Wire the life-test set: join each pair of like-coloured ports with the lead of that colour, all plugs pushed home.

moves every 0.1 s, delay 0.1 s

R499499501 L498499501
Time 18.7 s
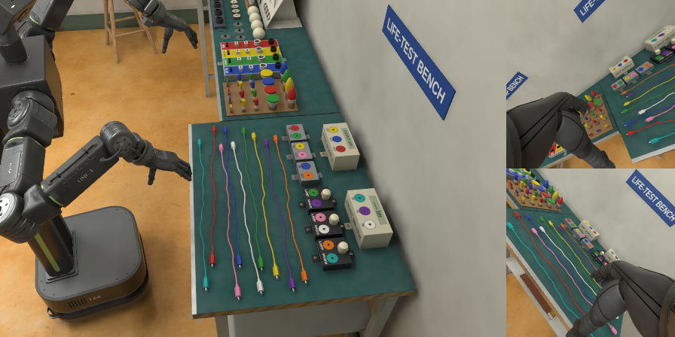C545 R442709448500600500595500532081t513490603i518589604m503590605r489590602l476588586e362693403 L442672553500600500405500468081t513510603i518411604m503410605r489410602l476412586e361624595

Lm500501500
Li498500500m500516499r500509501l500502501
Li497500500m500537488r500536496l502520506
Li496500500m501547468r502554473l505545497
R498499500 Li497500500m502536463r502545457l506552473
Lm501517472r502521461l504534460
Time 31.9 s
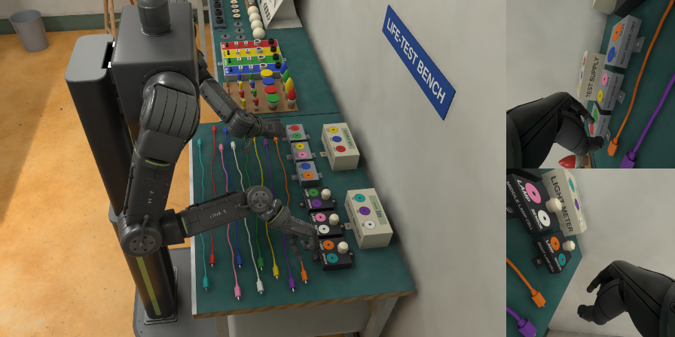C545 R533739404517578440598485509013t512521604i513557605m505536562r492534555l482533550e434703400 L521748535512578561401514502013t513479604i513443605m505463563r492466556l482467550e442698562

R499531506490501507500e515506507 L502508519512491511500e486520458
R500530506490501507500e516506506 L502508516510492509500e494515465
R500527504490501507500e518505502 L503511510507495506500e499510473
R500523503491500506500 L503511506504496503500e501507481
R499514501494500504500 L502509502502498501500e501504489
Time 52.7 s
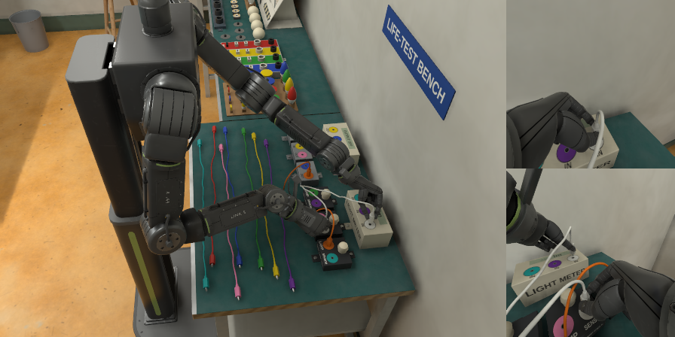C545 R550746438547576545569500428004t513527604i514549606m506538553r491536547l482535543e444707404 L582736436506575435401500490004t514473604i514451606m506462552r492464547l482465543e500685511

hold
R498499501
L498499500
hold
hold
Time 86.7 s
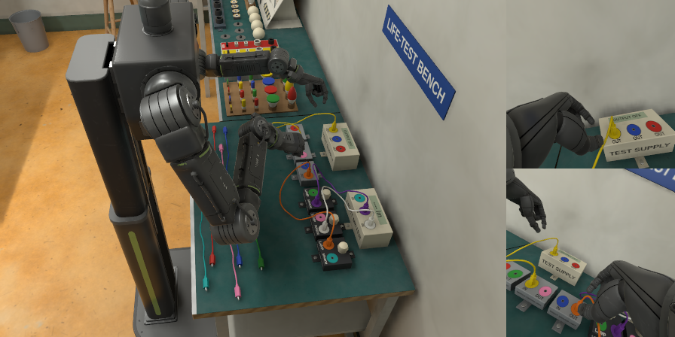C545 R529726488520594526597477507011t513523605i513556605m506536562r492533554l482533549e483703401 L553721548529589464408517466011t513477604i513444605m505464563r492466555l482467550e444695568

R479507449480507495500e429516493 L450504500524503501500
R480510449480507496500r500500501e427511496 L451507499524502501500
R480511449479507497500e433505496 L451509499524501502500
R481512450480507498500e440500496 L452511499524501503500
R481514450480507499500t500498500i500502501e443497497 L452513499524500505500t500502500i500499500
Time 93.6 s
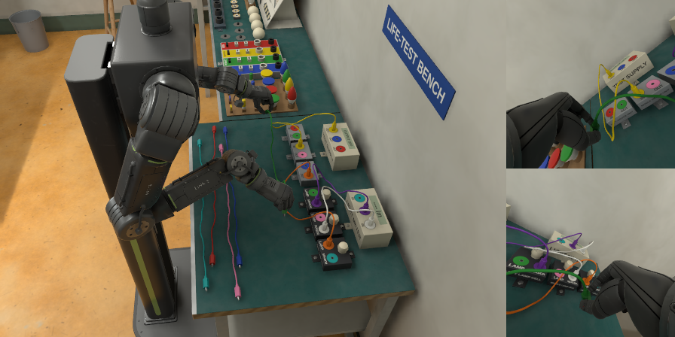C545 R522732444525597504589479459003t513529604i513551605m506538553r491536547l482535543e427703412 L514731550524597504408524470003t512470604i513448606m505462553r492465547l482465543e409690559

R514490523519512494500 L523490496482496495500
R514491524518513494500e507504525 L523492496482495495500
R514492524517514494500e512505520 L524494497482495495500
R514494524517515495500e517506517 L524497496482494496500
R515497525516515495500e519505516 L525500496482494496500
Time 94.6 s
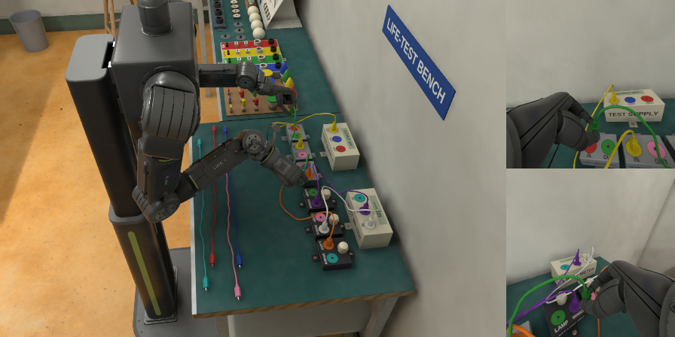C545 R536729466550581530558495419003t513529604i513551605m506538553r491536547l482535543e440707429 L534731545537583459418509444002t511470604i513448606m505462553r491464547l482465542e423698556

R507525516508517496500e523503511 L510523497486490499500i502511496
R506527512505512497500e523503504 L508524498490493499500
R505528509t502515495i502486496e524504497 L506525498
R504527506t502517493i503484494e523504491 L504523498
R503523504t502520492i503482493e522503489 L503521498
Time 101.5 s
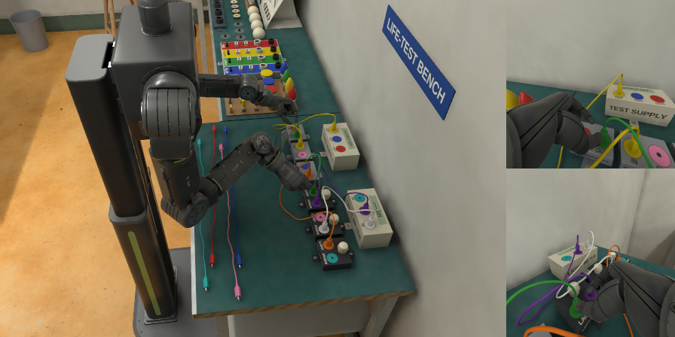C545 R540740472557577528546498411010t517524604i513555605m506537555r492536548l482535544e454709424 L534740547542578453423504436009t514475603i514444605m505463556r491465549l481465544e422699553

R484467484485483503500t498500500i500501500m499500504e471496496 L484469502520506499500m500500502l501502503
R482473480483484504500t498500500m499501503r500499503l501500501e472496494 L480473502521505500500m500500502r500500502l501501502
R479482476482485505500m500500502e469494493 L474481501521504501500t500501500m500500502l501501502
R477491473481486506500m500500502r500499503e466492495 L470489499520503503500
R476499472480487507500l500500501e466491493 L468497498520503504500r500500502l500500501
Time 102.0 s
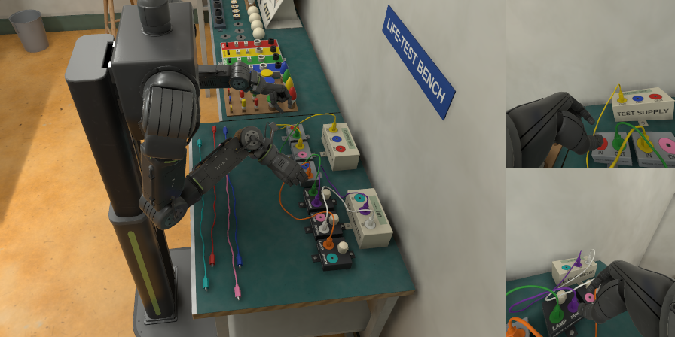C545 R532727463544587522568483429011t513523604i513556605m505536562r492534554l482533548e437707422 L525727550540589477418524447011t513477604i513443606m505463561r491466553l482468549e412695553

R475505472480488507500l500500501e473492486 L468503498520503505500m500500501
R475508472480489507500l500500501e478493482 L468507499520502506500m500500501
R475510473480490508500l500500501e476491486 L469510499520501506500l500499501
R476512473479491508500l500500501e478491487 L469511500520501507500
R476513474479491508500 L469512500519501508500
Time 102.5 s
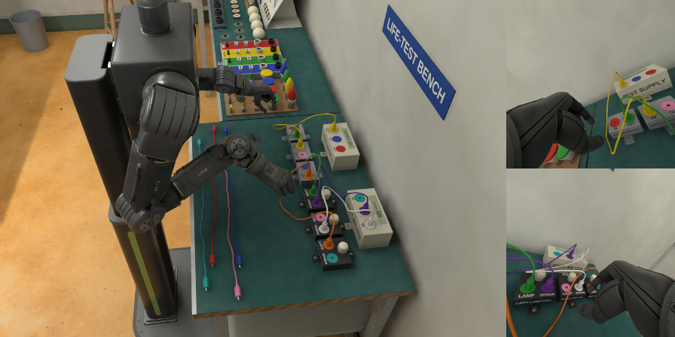C545 R521729452533594504581474447011t513523604i513556605m505536562r492534555l482533549e428704417 L513729550534594501415531457012t513477604i513443606m505463562r491466555l482468550e403692547

R476513475479491509500e483491484 L470513501519501509500
R475513475479491509500t500498500i500501500e479489490 L471514501518501510500t500502500i500499499
R475514475479491509500e479488491 L471515501518502511500
R475515475479491509500e483489487 L471515501518502511500t500501500i500499500
R475515476479491510500e488490483 L471515501518502511500e487491484
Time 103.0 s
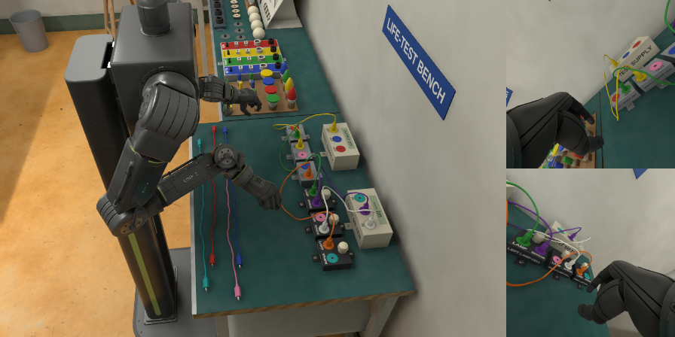C545 R510735441521595477590472467013t513522604i513557605m505536562r492534555l482533549e419699411 L499735552522594527410531468013t513479604i513443605m505463562r491466555l482467550e394688537

R476516475479491510500e490491483 L471516501517502512500e489491491
R476516475480491510500e485488490 L472517502517502513500e491491499
R476517476480491510500e483487493 L472517502516502513500e493492499
R476518477480491510500 L473519503516503513500e494494497
R476520477480490510500 L473520502515503513500e496495501
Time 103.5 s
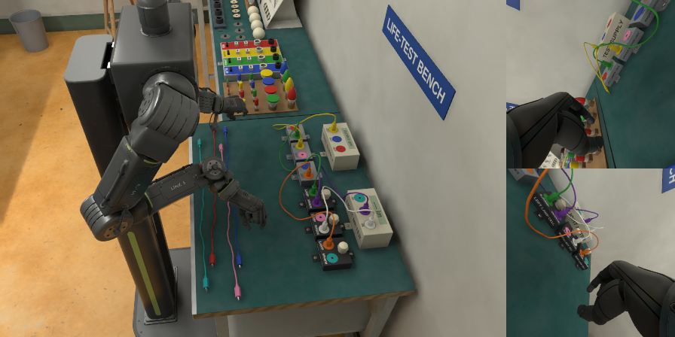C545 R498742428512585449598480490014t513521604i513557605m505536563r492534555l482533549e412693405 L485742554506585553404520479014t513479604i513442606m505463562r491466555l482467550e389683533

R477522477481489511500 L475522502515504514500e499498507
R479524479482489511500 L478523501515504514500e502500507
R484524484484490510500e497496495 L484523501514504514500
R490521490486491509500e499499501 L490521501512504512500
L495514501508503509500
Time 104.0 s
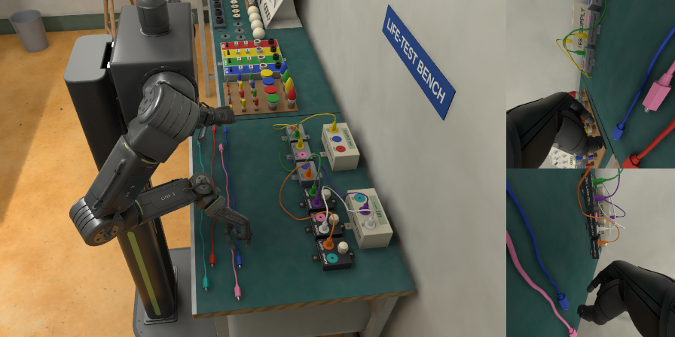C545 R488751419510570430599495509014t513521604i513557605m505536563r492534555l482533549e410691400 L475751556495571570401505488014t513479604i513442606m505463562r491466555l482467550e390684534

R499506499496497503500 L498507500
hold
hold
hold
hold
hold
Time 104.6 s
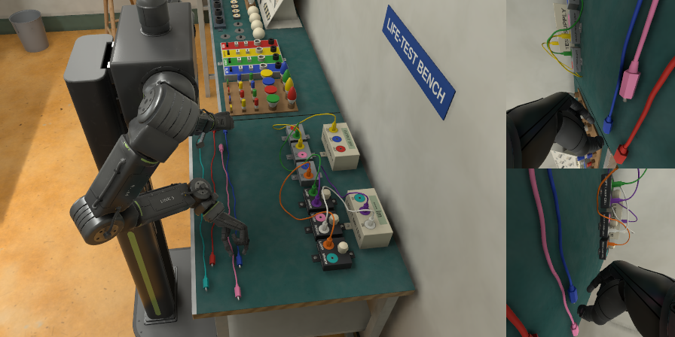C545 R488753418510567426599500513014t513521604i513557605m505536563r492534555l482533549e411691400 L474754556492567574401500490014t513479604i513442606m505463562r491466555l482467550e391685534

R501500501 L502500501
R502501501 L502501501
hold
hold
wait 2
R502507499500500503500 L501507500499500503500
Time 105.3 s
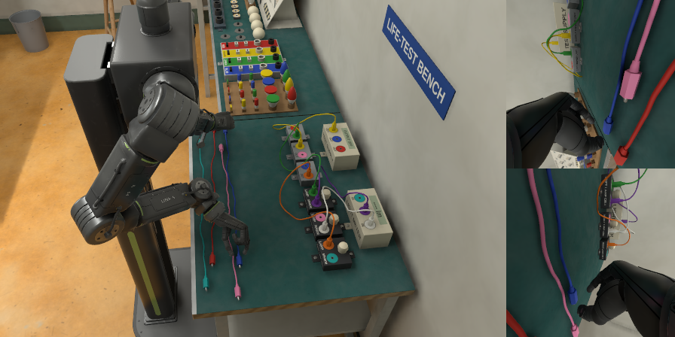C545 R488754419510567426599500513014t513521604i513557605m505536563r492534555l482533549e411692401 L474754556492567574401500490014t513479604i513442606m505463562r491466555l482467550e391685534

R503515498499501506500 L502515500499501505500
R503518498 L502518500499501505500
R502516499t500503500i500499500 L502516500t500497500i500504500
R501511499t500505500i500497500 L501511500t500495500i500506500
R500507500 L500507499i500506500
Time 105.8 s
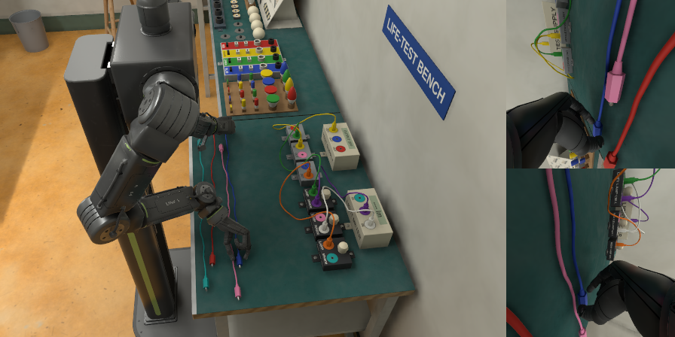C545 R489760418506566425599505512011t513523604i513556605m505536563r492534555l482533549e413694403 L474760556489567574401495491010t513477604i513445606m505463562r491466555l482467550e394688534

Rt500504500i500497500 Lt500496500i501506500
Rt500504500i500497500 Lt500496500i501507499
Rt500504500i500496500 Lt499496500i501509499
Rt501505500i501495500 L500503500t500496500i502510499
Rt501506500i501494500 Lt500497499i501508498
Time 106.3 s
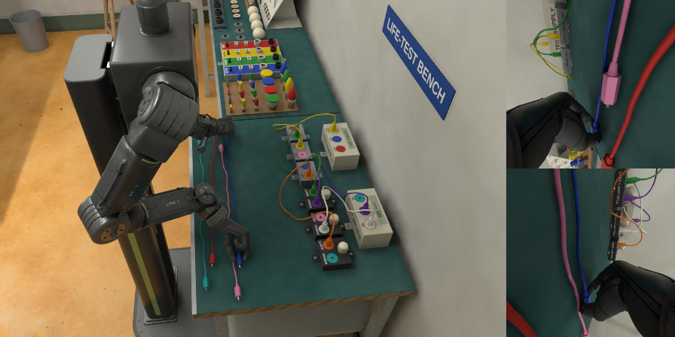C545 R488760418506566425599505512008t511525605i512555606m505536563r492534555l482533549e413694403 L475760556490567574401495491005t512473605i512447607m505463562r491466555l482467550e394688534

Rt501506500i501493500 Lt502488496i503516494m500500498r500500499l501500498
Rt501501499i501496499 Lt503479491i505524489m500500497r500500497
Rt502510496i502489496m500500499 Lt503477490i506527487
Rt503518492i504481492m500500497r500500498l500500498 Li505528487m500500497l500500498
Rt503524490i505474489l501500498 Lr500500498l500500498
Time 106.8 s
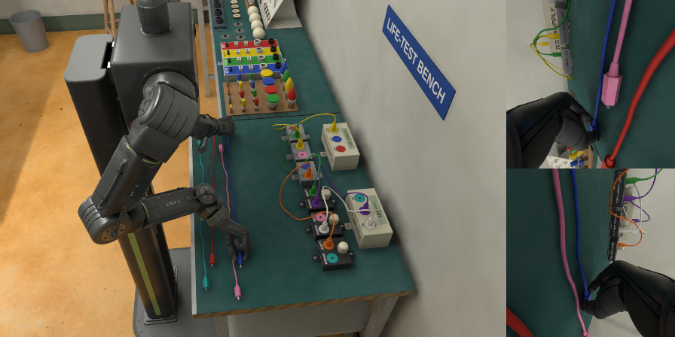C545 R489760418506566426599505512003t512530604i513553606m505537562r492534555l482533549e413694403 L475760556490567574401495491001t513469603i513448606m505463559r492466553l482467548e394688534

Rt502522491m500500497r500500497 Lm500500497r500500498
Rt502520491i504475489m500500497l501501498 Lr500500498l501500498
R500498500r500500498l500500498 L499500499
R501494501501500501500m500500497r500500498l500500498 L500496499t502481492m500500498r500500498l500500498
R503488503505500501500t502518492i504477490r500500498l500500498 L502490497495500500500
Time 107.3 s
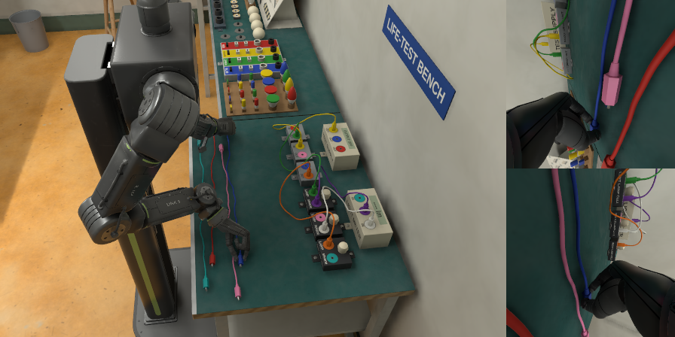C545 R489760418506567426599505512001t513531604i513552605m505537557r492533551l482534546e413694403 L475760556490567574401495491001t514469604i514449606m506463556r492466550l482467545e394688534

R506483506510501501500t501513495i503485494m500500497r500500498 L507483496490499499500t501481492i504525488m500500498r500499498l500500498
R511478513515501502500t500509497i501489496r500500498l500501498 L514477492484499498500t500487495i502518493m500500498r500499498l500499499
R517474520518501502500m500500498r500501498 L521473488482499498500t499491497i501513495l500499499
R525470529520501502500m500501498 L526473483480499497500t500490497m500499498r500499499
R531468537520501502500t501511497i502490497l500501499 L529473482480499497500i502512496l500499499
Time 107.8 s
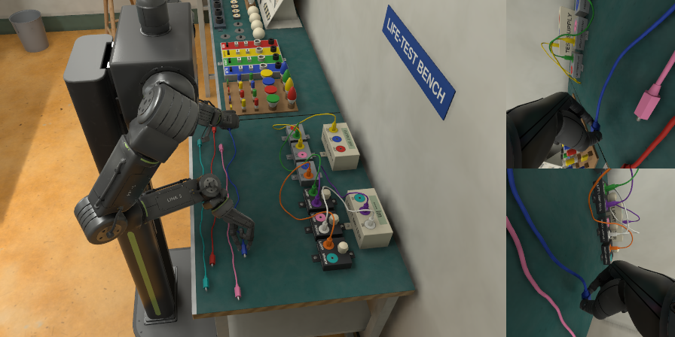C545 R493752424503579439599505512002t512529604i513551605m505537554r492534549l482534544e412693402 L479752552490579560401495490003t514472604i513450606m506463553r492465548l482466543e393686537

R535467542520501502500 L531475480480499497500t500488496r500499499e515508518
R537468545520501502500r500501499 L532477480480499497500e519511518
R537470546520501502500 L532479480480499497500e521513516
R537473547521501502500 L532479480479499497500t500486495i502514495e523514512
R538475547521501502500t501512496i501489496r499501499e541519529 L532480480480500497500i502513495r500499500
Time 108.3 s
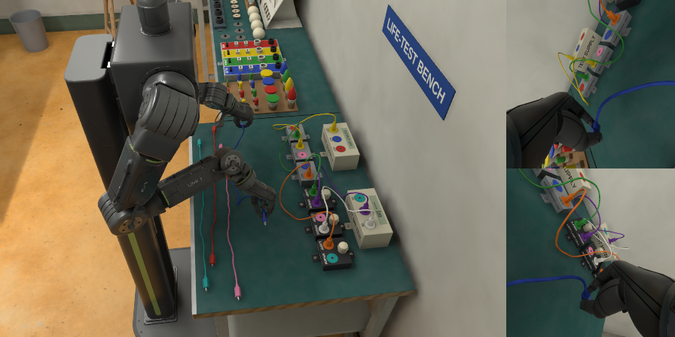C545 R509738445500595468599504512003t512529605i514551605m505538553r492535547l482535543e423702416 L494741542493595531401496490004t514472604i513451606m506462552r492464547l482465542e401691545

R538477548521501501500e548518522 L532480479480500497500t500488496i502512496
R539479548520501501500t502515495i502486495 L532481479480499497500
R538481548520501502500t502517493i503484494 L532482479479499497500t500486495i502514495
R539482548521501502500t502519492i503482493e542506532 L532483479479499497500
R539484549521500502500t502521491i503480492e545504524 L532484479480500496500t500487496i502513496
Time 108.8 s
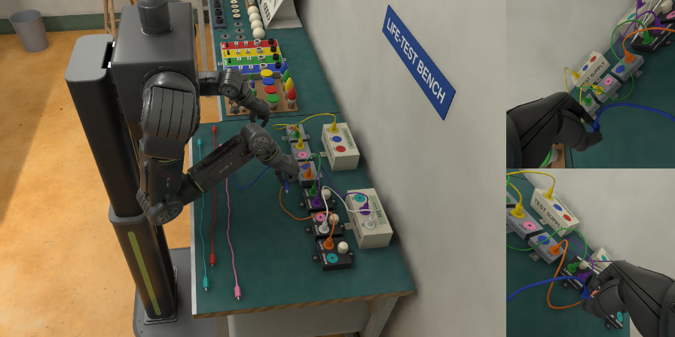C545 R525729465497600495599503511002t513530604i513551605m505538553r491536547l482535543e439707425 L507734533496600504401497490003t513472604i513450606m506462552r492464547l482465542e411697547

R539485549521500501500t503523490i504478490e552503511 L532486478480499496500t501485495i503515495
R539487548521501501500e557502501 L533487478480499496500t501482494i503518493
R539489548521501501500i499478489e559499495 L533488477480499497500t502480492i504520491
R539491548521501502500t507522490i502478490e559495493 L533489477480500497500t502478491i504522490
R539493549521501502500e558491494 L533493477479500497500t502476490i505524489
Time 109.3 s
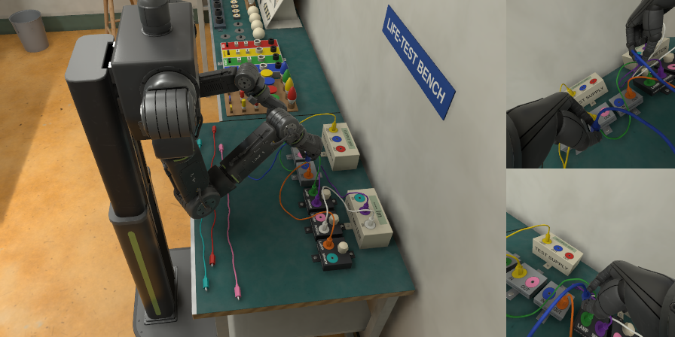C545 R544723490495596528599502512002t511530604i513551605m505538553r491536547l482535543e467707430 L522728521501596471401498490003t513472604i513451606m506462552r492464547l482465542e427704545

R539496549521501502500e556487495 L533497477479500496500t502476489
R539500549522501502500e554484497 L532503478480499496500
R539505548522501502500e551480500 L531510478480499496500
R539513547521501502500t500523490e549477504 L528520480481499497500
R537520545519501501500e546474510 L524529483482499497500
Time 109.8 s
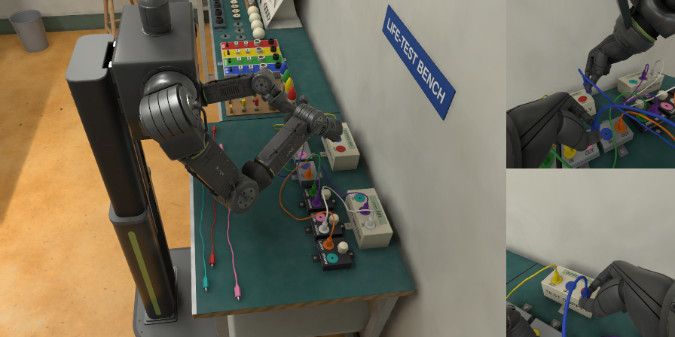C545 R561723513493583555599501512001t516530604i513550605m505538553r491536547l482535543e491700430 L537730511505582444401499490002t513471604i513451606m506462552r492464547l482465542e438707540

R531526538514501501500e540473514 L519534487487500498500
R524528529e533474517 L514536489e513502498
R516526518e524478516 L509533492498500499500e511500505
R510523510e517482514 L505527494e508499507
R505515503500501499500t499523490e510489509 L502517497
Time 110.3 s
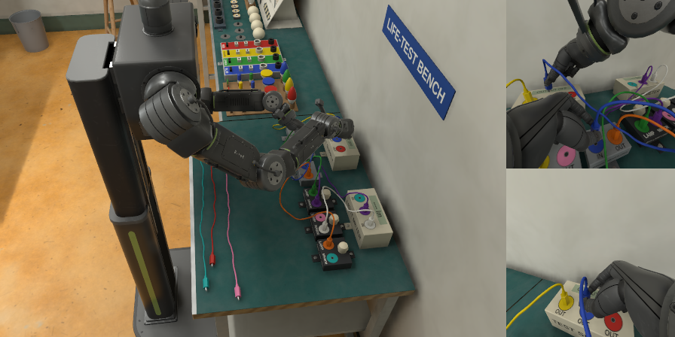C545 R571733526492576565599501511001t515530604i513550605m505538553r491536547l482535543e503691436 L543743506506575434400499490002t513471604i513451606m506462552r492464547l482465542e442708539

R502508500e505494505 Lt502479491i504523489
Rt499521491i504480492 L499502499t501485495i503516494
Rt498514494i502486495 Lt501489497i502512496
Rt499510497i502490497
Lt501488496
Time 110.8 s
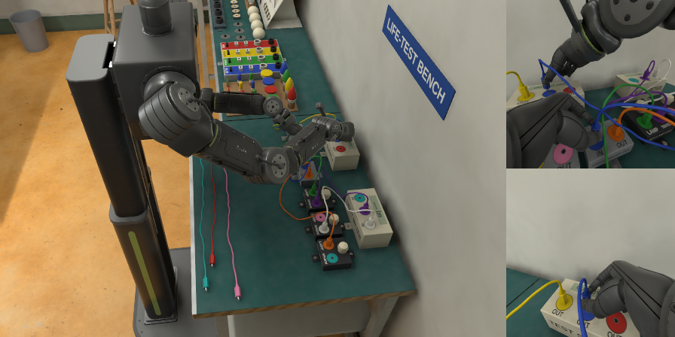C545 R572736526493576565599500511002t512530604i513551605m505538553r491536547l482535543e505688438 L544746506506575435401500490004t513472605i514451606m506462552r492464547l482465542e443707540

Li501511496
Rt501511496 L499499499
R498498498 L498498498
hold
R498499498
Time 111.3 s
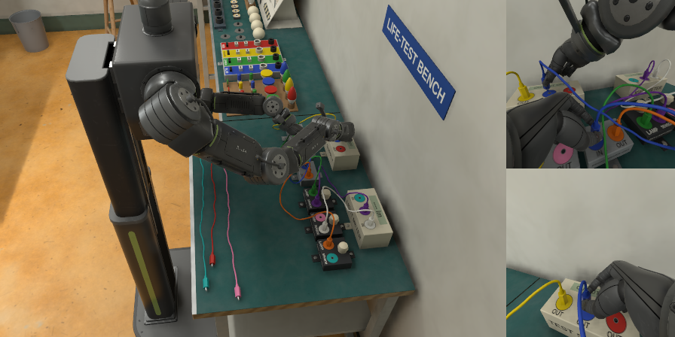C545 R572736526493576565599500511002t512530604i514551605m505538553r491536547l482535543e505689437 L543746505506575435401500490003t513472604i513450606m506462552r492464547l482465542e443707540

hold
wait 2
R497500498 L500501499
R496502497e502500497 L501503499
R497505497e503498497 L501505498
R498506498e505496499 L500506499
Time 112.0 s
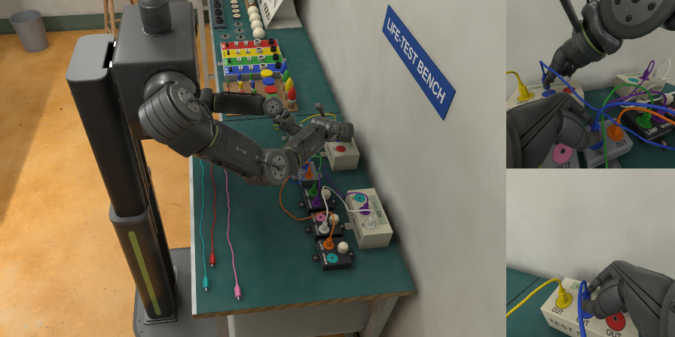C545 R571736526493576565599500511002t512530604i514551605m505538553r491536547l482535543e505689436 L544747505506575435401500490003t513472604i513450606m506462552r492464547l482465542e444707540

R500506499e505495502 L499506499
R500505500e505495503 L498505500
Rt502511497i501490497
Rt502513496i501488496 Lt501486495i502514495
R500502499t502516494i502485494 Lt501483494i503516494
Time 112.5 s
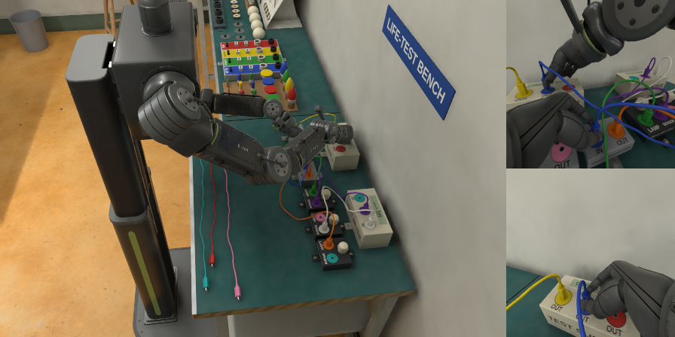C545 R572738526493576565599500511002t512530604i514551605m505538553r491536547l482535543e507687436 L544748505507575435401500490003t514472604i513450606m506462552r492464547l482465542e444707540

Rt502518493i502483494 Lt502481493i504519493
Rt502520491i503481492 Lt502479491i504521491
Rt503522490i504480491 Lt502477490i501523489
Rt502523490i504478490 Lt502479491i495520490
Rt504529485i506472485 L500501499t505473487i503528485m500500501
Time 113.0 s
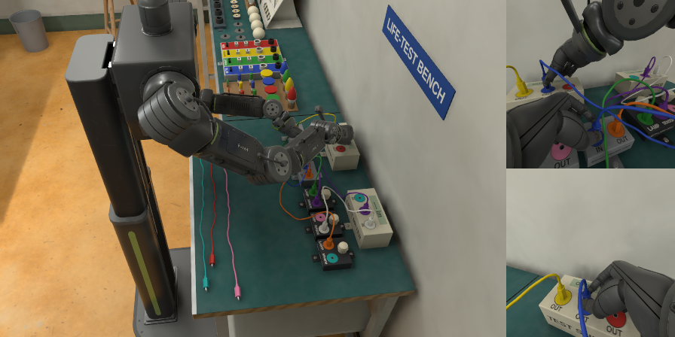C545 R572738526493576565599500511001t513531604i513551605m505538553r491536547l482535543e507687437 L543748505507575435401500490002t512471604i514451606m506462552r492464547l482465542e444707540

Rt504531483i507469483 Lt507467482i507532481
R499502500t504532482e503497501 L499503500
R499505500e504496502 L499505500t506467481
R498508500e504496503 L498507500
R498510499e502497503 L498509499
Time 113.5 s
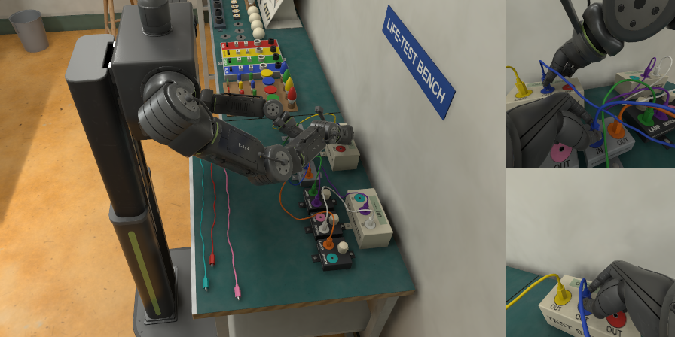C545 R572739526493576565599500511000t513531604i513551605m505538553r491536547l482535543e508687437 L544749505507575434401500490001t514470604i513451606m506462553r492464547l482465542e444707540

R498510499e501497504 L497509499
Re501498503 L498507499
R498506500 Lt503469482i507533480
hold
hold
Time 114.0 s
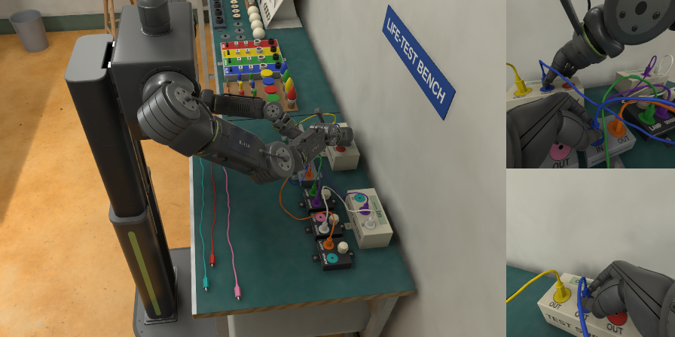C545 R572740526494575565599499511000t515532604i513551605m505538553r491536547l482535543e509685437 L544750505507575434401501490001t515470604i514451606m506462553r492464547l482465542e444707540

R498502500 L497506499
R498500500t501524488i505475488 L497507499
R498499500t500509497i502491497e504498498
Rt500499500i500501500e505496497 L497506499
R499499500i500501500 L497503499
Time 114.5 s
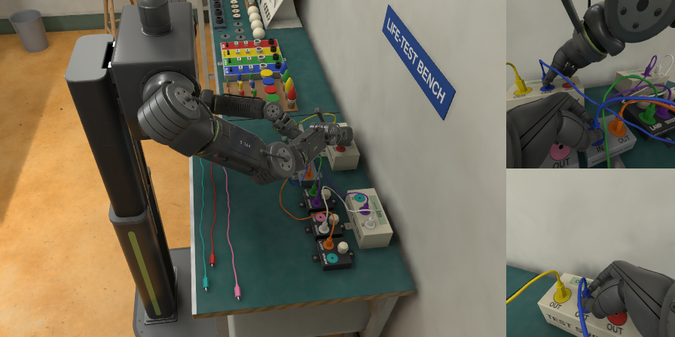C545 R572740526493576565599500511002t514531604i513552605m505538553r491536547l482535543e509685437 L544750505507575434401501490001t516470604i514451606m506462553r492464547l482465542e444707540

R499498499t500498500i499501500 L497500499t501475488i504526487
R500494496t500498500i499501500 L497499499t500491497i501510497
R499489492t501496500i500503500e506498486 L497499499t500501500i500499500
R498482486 Lt501501500
R495476480t500496500i500501500m500499502r500500501l500499502 L497499499t501502500i500499500
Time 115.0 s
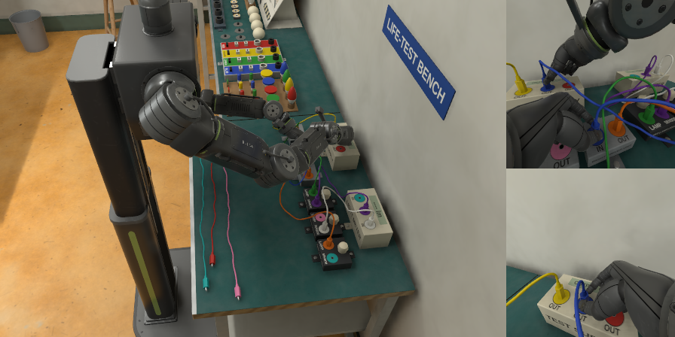C545 R572738524493576565599500511007t515527604i513555605m505538553r491536547l482535543e511685434 L544750505507575434401500490004t515472604i514449606m506462553r492464547l482465542e444707540

R490466474496500497500t499497500m500500505r500499503l500499503 L498495502t501502500i500499500
R484458468491501493500t498498500m500500505r501497504l501498505 L497489506t500506500i500496499m500500501r500501501l500500501
R474461461487501489500m500500503r500499505l500499503e500501453 L496481511t498504500i499496498m500500502
R465470456484502487500m500500502l500500502e496503453 L494474514501500499500m500502506r500502505l500501503
R458483453483503487500m500500502r500500503l500500501e491505457 L491466515505499497500t497501501i499499500m500502506r500501503l501502505
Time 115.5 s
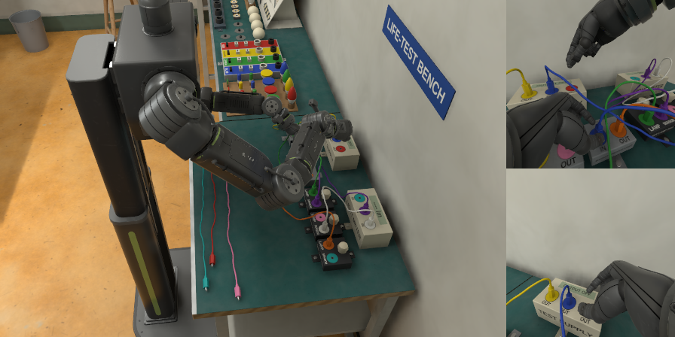C545 R564723509503584554599491510011t513524604i513556606m505537558r491534552l482534547e512686413 L542745509507576435401500490011t515476604i513444605m506462556r492465549l481465544e442707542

R455493453482503488500r500499502l500500501 L487461514510499495500m500501506r500501506
R454500453481504490500m500500502r500500502l500500501 L482458511516499493500m500500502l500500502
R454504455481504491500m500500502l500500501 L477461510519499492500m500500502r500500504l500500501
R462505462483504493500r500500501 L475471507518499493500l500500501
R470505471487503494500m500500502r500500501l501500501 L476483505514498494500l501501502
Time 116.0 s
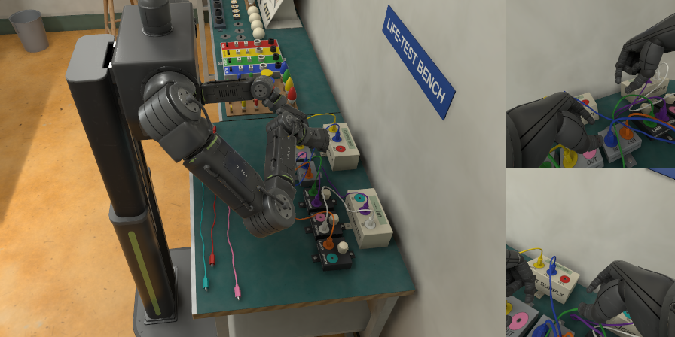C545 R546722489519594530597478508011t513524604i513556606m505537561r491534555l481534549e505689399 L535729514516587453401512490011t513477605i513444605m506464561r492466555l482467548e432705544

R475504480490502496500e459528497 L478492503511498496500m499500501
R478505480490503497500e434542504 L478495503510499497500l500500501
R474507473488504497500l500499501e407550511 L472498503513498497500
R466510463483506496500e397541513 L463501504518497496500
R459513455480507496500e395528512 L456505505521495496500
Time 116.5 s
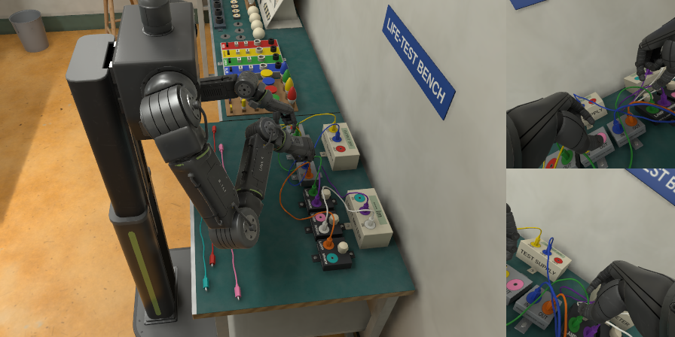C545 R537724480524596515597475508011t513524604i513556606m505537562r492534556l482533550e487700399 L526727517521592468402519489011t513477605i513444605m505464562r492466555l482467550e422703542

R456514452478507496500e404514508 L453507506523495497500e448479476
R456514452477507498500e415503504 L453509507524494499500e451475482
R457514454477507499500e422494503 L455511508524494500500e456472487
R458514454477507501500e425488504 L456512508524494502500e460472486
R458515454478506502500e427482505 L456512509523494503500e464472485
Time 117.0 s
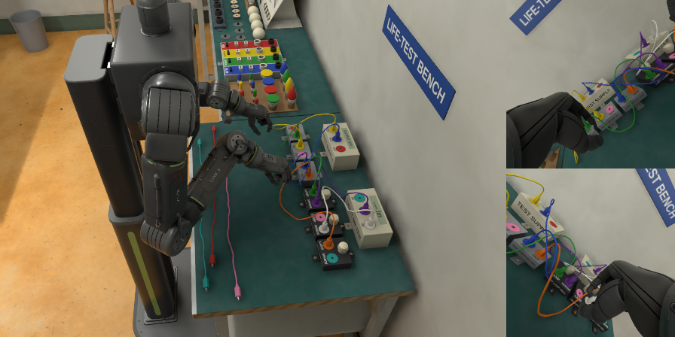C545 R516730457526594480597475506011t513524604i513556606m505537562r492534556l482533550e440706402 L505731522526596506404526489011t513477605i513444605m505464562r492466555l482467550e398691533

R458515454478506503500e429477507 L456513509523494505500e469474487
R457515454478505504500t500499501e433473510 L456513509523494506500e475476491
R458516454477505506500t500497501i500502500e441471508 L457513509523495508500t500502500i500499500e480479497
R459517453477504507500t500498500e449469506 L458513510523495509500e486483504
R459517453478503508500e462472498 L459514511522495510500e490487510
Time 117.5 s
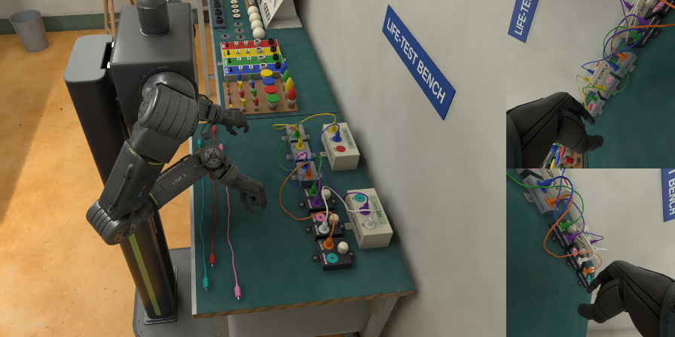C545 R498736437517584449599484506013t513522605i513557606m505537562r492534556l482533550e413695405 L485737527516590540403521489013t513478605i513443605m505464562r492466555l482467550e387681530

R459518453478503509500 L459515512522496511500e492489505
R460518454480502510500 L459516511521496513500e492490498
R460519453482502509500e479475487 L459517511520497514500e495493501
R460520452487501507500e477471486 L460518511518498514500e497495505
R459522453492500505500 L460519512516499513500e497495505
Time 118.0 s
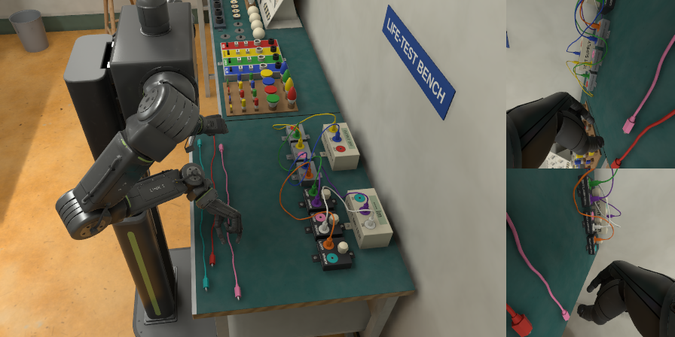C545 R479743416505569428600498505014t513521604i513558606m505537562r492534556l482533550e402683399 L466743533499575566401508489013t513479605i513443605m505464562r492466555l482467550e384677532

R463521457 L461520512512499510500e495493504
R469520464 L464520511
R478519473 L472520508
R486517482 L481519506
R493513490 L490514504500500501500
